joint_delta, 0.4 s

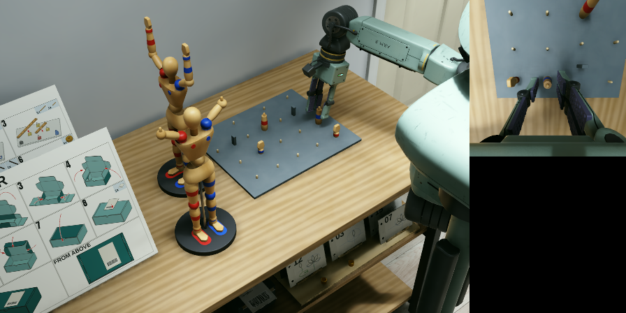R joints 65 89 -85 81 -80 91 -74, 767 -196 57, 0 21 -98, 100 0 0, 33. Torso joints 605. Base. Camera -206 700 1058, 63 -40 -66, -57 -82 -5

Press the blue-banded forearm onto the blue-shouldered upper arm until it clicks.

R502482484502484481496500 B500500500
